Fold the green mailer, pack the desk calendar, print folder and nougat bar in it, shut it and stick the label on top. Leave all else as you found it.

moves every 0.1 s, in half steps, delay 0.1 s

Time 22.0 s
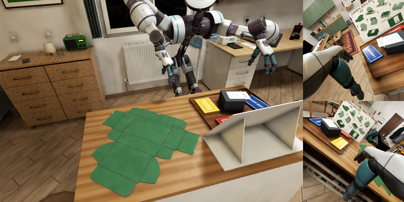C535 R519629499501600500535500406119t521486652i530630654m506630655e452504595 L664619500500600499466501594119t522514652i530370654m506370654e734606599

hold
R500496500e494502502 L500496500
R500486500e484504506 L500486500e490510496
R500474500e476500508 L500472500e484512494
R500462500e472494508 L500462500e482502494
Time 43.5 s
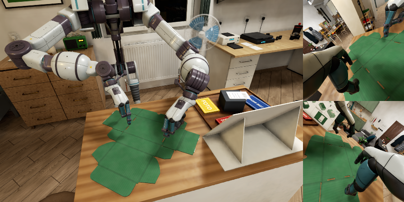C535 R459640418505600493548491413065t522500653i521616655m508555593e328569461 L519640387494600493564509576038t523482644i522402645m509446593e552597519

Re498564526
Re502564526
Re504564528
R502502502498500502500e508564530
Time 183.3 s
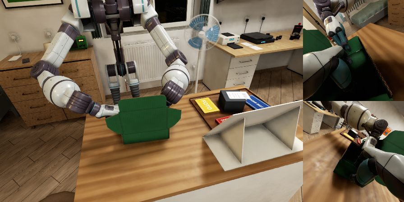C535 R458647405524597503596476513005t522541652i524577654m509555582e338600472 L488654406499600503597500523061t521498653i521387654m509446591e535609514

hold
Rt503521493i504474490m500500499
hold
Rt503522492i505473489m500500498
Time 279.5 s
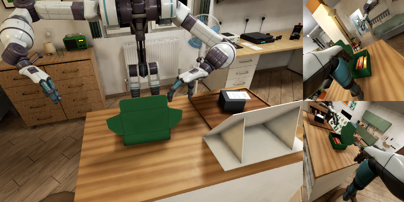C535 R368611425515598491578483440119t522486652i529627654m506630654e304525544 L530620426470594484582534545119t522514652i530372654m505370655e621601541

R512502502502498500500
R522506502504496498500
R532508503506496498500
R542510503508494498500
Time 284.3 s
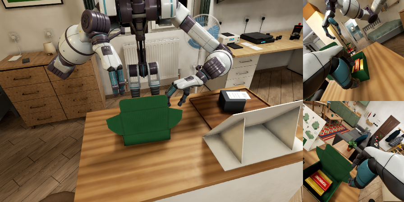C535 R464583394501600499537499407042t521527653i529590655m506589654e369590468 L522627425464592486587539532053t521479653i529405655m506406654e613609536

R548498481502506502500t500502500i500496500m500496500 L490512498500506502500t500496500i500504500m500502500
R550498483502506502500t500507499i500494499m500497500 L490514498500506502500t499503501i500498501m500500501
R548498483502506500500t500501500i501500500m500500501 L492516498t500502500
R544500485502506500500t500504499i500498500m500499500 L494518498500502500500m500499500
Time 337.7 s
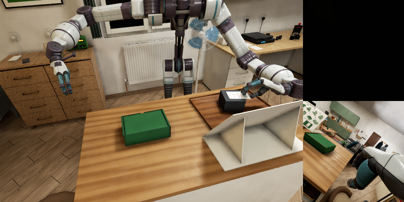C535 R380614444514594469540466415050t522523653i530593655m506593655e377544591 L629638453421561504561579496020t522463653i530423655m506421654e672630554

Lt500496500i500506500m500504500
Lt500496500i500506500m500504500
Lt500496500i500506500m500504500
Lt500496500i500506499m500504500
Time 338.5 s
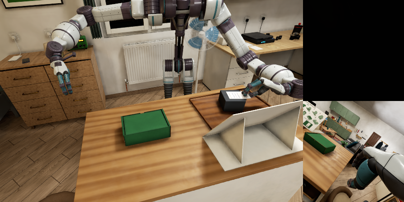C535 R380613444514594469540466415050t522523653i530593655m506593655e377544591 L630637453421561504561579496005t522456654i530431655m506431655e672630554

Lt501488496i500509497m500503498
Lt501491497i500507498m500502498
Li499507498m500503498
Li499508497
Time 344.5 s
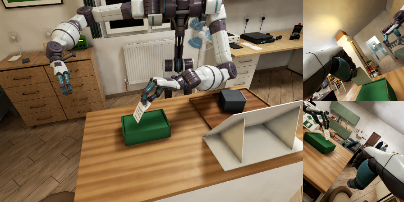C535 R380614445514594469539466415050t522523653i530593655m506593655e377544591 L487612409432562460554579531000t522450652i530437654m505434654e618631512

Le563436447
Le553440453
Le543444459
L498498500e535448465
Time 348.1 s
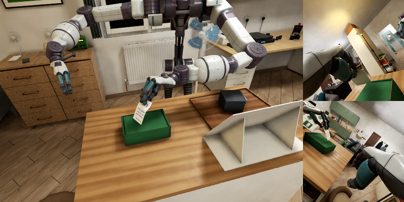C535 R380613444514594469540466415050t522523653i530593655m506593655e377544591 L486612409448561440540579547000t520452653i532439653m506433654e636595485

L492502506498462498500t503474490e448530503
L490500504498462498500e442532505
L490500502500462500500e436532505
L490500504500462500500t506474490e430532507
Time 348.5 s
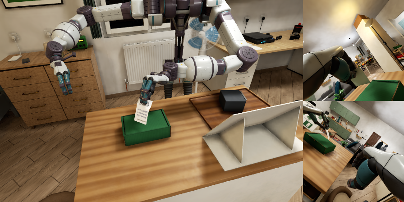C535 R380613444514594469540466415050t522523653i530593655m506593655e377544591 L485612410466562429526579556000t518451652i528438653m506433654e625601485

L490502504500462498500e426532509
L490498502498462498500e420528509
L490502502500462498500e416526509
L490500502500460498500t507474490e414522511
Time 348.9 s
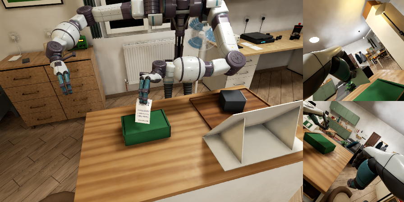C535 R380613444514594469540466415050t522523653i530593655m506593655e377544591 L484612410483562423513579560000t518451652i528438653m506433654e614605487

L488498502500462498500e412518511
L488500502498462498500e412514513
L490502502498462498500e414506511
L490498502500466498500e420488501
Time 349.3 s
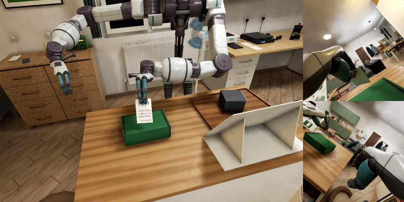C535 R380614444514594469540466415050t522523653i530593655m506593655e377544591 L483612410506561421495579561000t518451653i528438653m506433654e592610489

L492498500500472498500e438478493
L494500500500480500500t508474490e456478491
L498500500500490500500
hold
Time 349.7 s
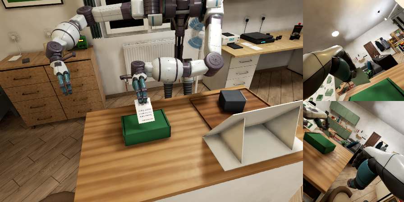C535 R380614444514594469540466415050t522523653i530593655m506593655e377544591 L482612410517561423486579560000t518451653i528438653m506433654e584606488

hold
hold
L500500498500496504500e494494498
L500500498498492510500e486488496
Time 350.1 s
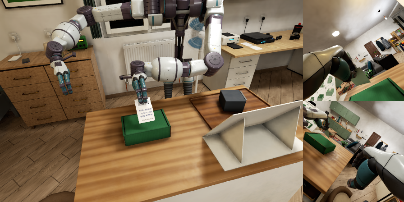C535 R380613444514594469540466415050t522523653i530593655m506593655e377544591 L483612410518561423486579560000t519451653i528438653m506433654e583606488

L500500498496488516500t509474489e480486494
L502506498496484518500
L502526498498486514500
L500546500498492510500e482518518
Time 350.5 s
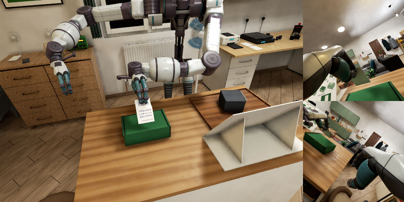C535 R380614444514594469540466415050t522523653i530593655m506593655e377544591 L483613410518561423472578556000t519451652i528438653m506433654e580604488

L498554504498496504500
L498554508
L498546510506502500500
L498534510512504500500
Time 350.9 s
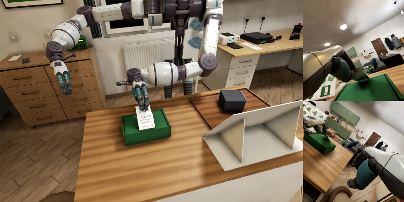C535 R380614444514594469540466415050t522523653i530593655m506593655e377544591 L483625411518562424468577555000t519451652i528438653m506433654e577610492

L500524506520506498500
L500522504526508496500t510474490e514498494
L500518500530510498500e518484482
L500514498532510501500e518472472
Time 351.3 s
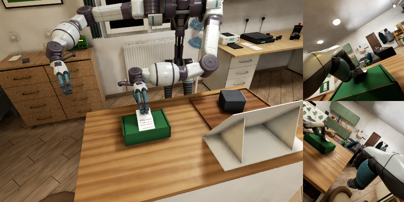C535 R380613445514594469540466415050t522523653i530593655m506593655e377544591 L482630412516572433472569567000t519451653i528438653m506433654e578610493

L502508496534508503500e518464468
L502504494534508503500e518460468
L502502494534508503500e516458468
L502502494534508503500e516458470
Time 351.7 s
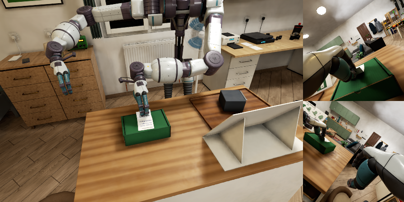C535 R380613444514594469539466415050t522523653i530593655m506593655e377544591 L482632412511586450476551583000t519451653i528438653m506434654e582604487

L502502494534506505500e514458470
L502498494532504505500e512456472
L500498494532504507500t510474489m500508495e508456474
L500498492534502509500e506456478
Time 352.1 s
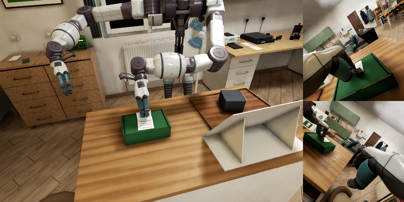C535 R380614444514594469540466415050t522523653i530593655m506593655e377544591 L483634412507595471478530593000t519451653i528438653m506434654e585595481

L502500492536500509500e504458478
L502500492534500509500e502458480
L502502492534500507500e502460480
L502498492532500507500e500458482
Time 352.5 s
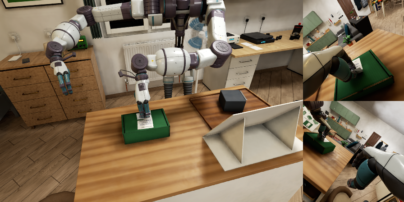C535 R380614444514594469540466415050t522523653i530593655m506593655e377544591 L483634411501600495477505597000t520451653i528438653m505434654e586586476

L502502494526500506500e500468486
L500498496518500504500
L500500498e502488496
L500500500502500502500
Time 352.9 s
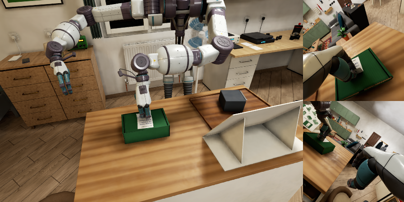C535 R380614444514594469540466415050t522523653i530593655m506593655e377544591 L483634411498599512477488597000t520451653i528438653m505434653e586579473

hold
hold
hold
Lt511474489i501519491m501507497
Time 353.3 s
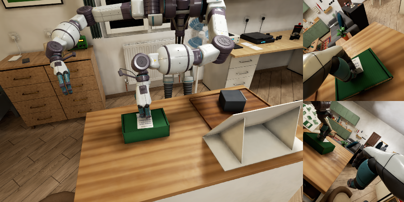C535 R380613445514594469540466415050t522523653i530593655m506593655e377544591 L483634411497599511477488597000t520451653i528438653m505434653e586579473

L500502498
hold
hold
L500500500
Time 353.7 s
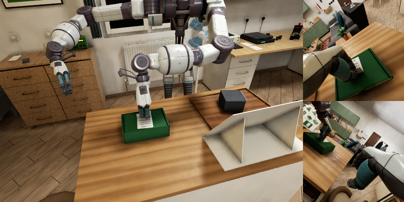C535 R380614444514594469540466415050t522523653i530593655m506593655e377544591 L483634411497599512477488597000t520451653i528438654m506434654e586579473

hold
hold
Lt506486496i501510496m500504498
Lt499500500i500501500m500501500
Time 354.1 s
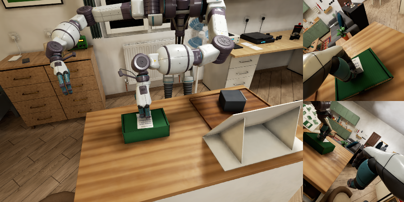C535 R380613444514594469540466415050t522523653i530593655m506593655e377544591 L483634411497599512477488597000t520451653i528438654m506434654e586579473

Lt500501500i499500500m500499500
Li499499500
Lt501500500m500499500
Lt501501500i500499500m500498500
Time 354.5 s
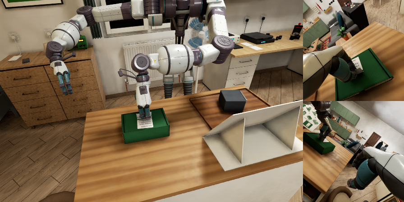C535 R380614444514594469540466415050t522523653i530593655m506593655e377544591 L483634411497599511477488597000t519453653i528436654m506433654e586579473

Lt501505500i500494500m500495500
Lt502510500i501487500m500491500
Lt502514499i501486500m500489500
Lt503517499i501487500m500489500
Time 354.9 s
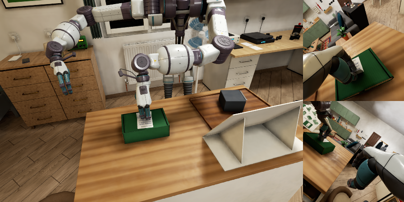C535 R380613444514594469540466415050t522523653i530593655m506593655e377544591 L483634411497599511477488597014t520460653i528427654m506426654e586579473

Lt502518499i501488501m500489501
Lt501517499i501489500m500490500
Lt501512499i501493500m500493500
Lt501506500
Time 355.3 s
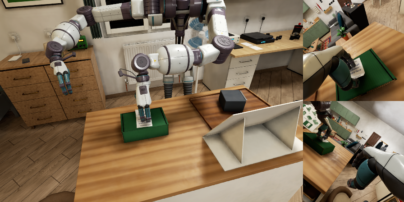C535 R380613444514594469540466415050t522523653i530593655m506593655e377544591 L483634411497599511477488597049t521481652i530412654m506412654e586579473

L500504500t501501501
L500506500t501498501e500490496
L500508500t501496501e500482494
L500506498t501495501e500480494
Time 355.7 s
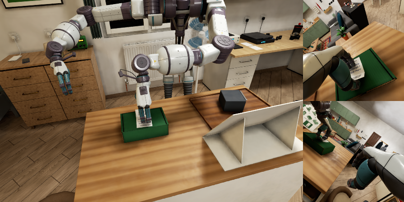C535 R380614444514594469540466415050t522523653i530593655m506593655e377544591 L483635411497599511477488597053t522483652i530410654m506410654e586578473

L500508500t501495501e500490496
L500508500t501495501e500498498
L500510500t500494500i500503500m500502500
Lt500486498i500508499m500505499
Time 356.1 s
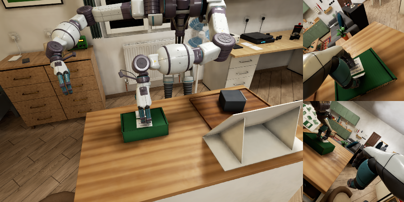C535 R380613445514594469540466415050t522523653i530593655m506593655e377544591 L483636411497599511477489597048t522478653i530410654m506410654e587575472

Lt501481496i500512498m500506498
Lt501487498i500507499m500503499
Lt499508502i500492501m500495501
Lt498516504i500489502
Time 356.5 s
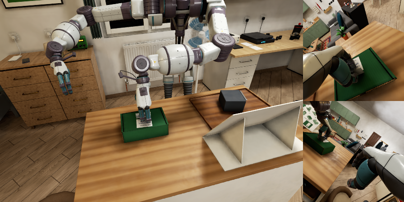C535 R380614445514594469540466415050t522523653i530593655m506593655e377544591 L483636411497599511477488597022t523461650i530421653m506415653e587576472

L502506502t498518504i500488502m500494502
Lt498512502i500492502m500499501
L502508500m500499501
L500508500i499492502
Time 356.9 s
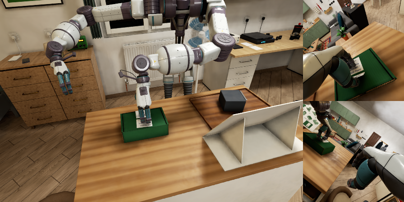C535 R380613445514594469540466415050t522523653i530593655m506593655e377544591 L483636411497599510477489597047t521479654i530413654m506410654e587576472

L500508504t499501499i499491501
L500508510t500500499i500490501
L498506518t500500499
L496506526t501498499i500492501
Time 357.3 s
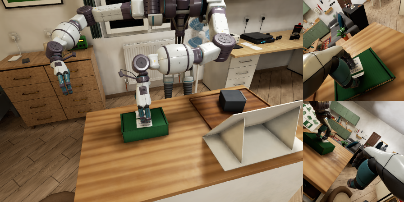C535 R380614445514594469540466415050t522523653i530593655m506593655e377544591 L482635413497599510478490597051t520479654i530406655m506409655e587576472

L496508530t501496500
L493508532i500502500
L493506534t500498500i500505500
L493504534i500507500m500501500
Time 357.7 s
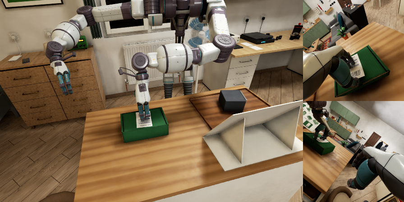C535 R380614445514594469540466415050t522523653i530593655m506593655e377544591 L481635418497599510477490597050t521475653i530401655m506409655e587577472

L493504532i500507500
L496502526i500506500
L496502520i500505499
L498504508i500502499
